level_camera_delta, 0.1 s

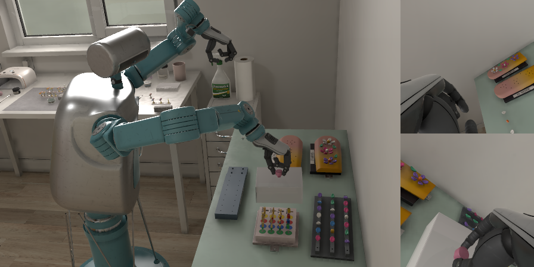R 178 797 1267, 5 100 -2, 89 -6 -45, 8, tips 15 30 124, 15 61 125, 7 44 71. L 29 543 1617, 0 100 0, -100 0 -9, 7, tips 18 -31 106, 18 -63 108, 7 -43 74. Base. Camera 879, -4 45 89, 100 9 0

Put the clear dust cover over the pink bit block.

R500496500500500500492t501514496i502488496m500500498 Lt500500500i501500500m500500500 B500500500
